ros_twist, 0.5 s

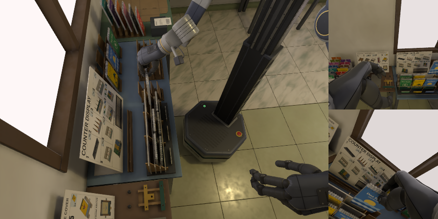R 472 -202 1132, 12 -9 -99, 77 -61 16, 0, tips 15 36 124, 16 55 126, 6 45 63, -10 43 56, -22 41 51. L 531 308 1286, -13 -55 -83, -93 34 -9, 57, tips 15 -11 124, 24 -82 125, 6 -83 125, -10 -40 66, -22 -39 60. Base. Camera 768 221 1750, -33 -36 -87, -72 69 -1

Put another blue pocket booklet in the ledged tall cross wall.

right_twist: {linear: {x: 0.008, y: 0.029, z: -0.095}, angular: {x: 0.03, y: 0.05, z: -0.04}}
right_gripper: {position: 0.000}
right_thumb: {thumb_x: 0.000, thumb_y: 0.000, thumb_z: 0.000}
right_index: {index_x: 0.000, index_y: 0.000, index_z: 0.000}
right_middle: {middle_x: 0.000, middle_y: 0.000, middle_z: 0.000}
right_ring: {ring_x: 0.000, ring_y: 0.000, ring_z: 0.000}
right_little: {little_x: 0.000, little_y: 0.000, little_z: 0.000}
left_twist: {linear: {x: 0.000, y: 0.000, z: 0.000}, angular: {x: 0.00, y: 0.00, z: 0.00}}
left_gripper: {position: 0.057}
left_thumb: {thumb_x: 0.000, thumb_y: 0.000, thumb_z: 0.000}
left_index: {index_x: 0.000, index_y: 0.000, index_z: 0.000}
left_middle: {middle_x: 0.000, middle_y: 0.000, middle_z: 0.000}
left_ring: {ring_x: 0.000, ring_y: 0.000, ring_z: 0.000}
left_little: {little_x: 0.000, little_y: 0.000, little_z: 0.000}
cmd_vel: {linear: {x: 0.000, y: 0.000}, angular: {z: 0.000}}
